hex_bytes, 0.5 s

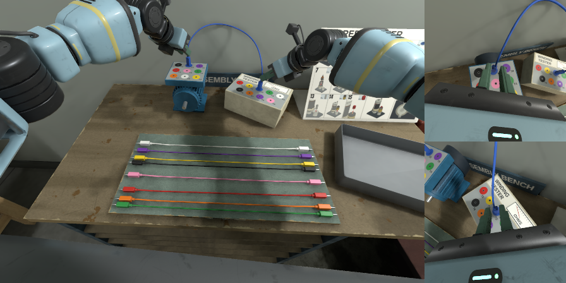R 188 345 573, -40 73 56, 81 -1 59, 18. L -97 293 647, 33 71 63, 89 0 -46, 18. Base. Camera 1348, 0 77 63, 100 0 0

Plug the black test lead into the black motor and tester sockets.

67274357381254B614EA15CE8725527DC56FA7CEA1800800800
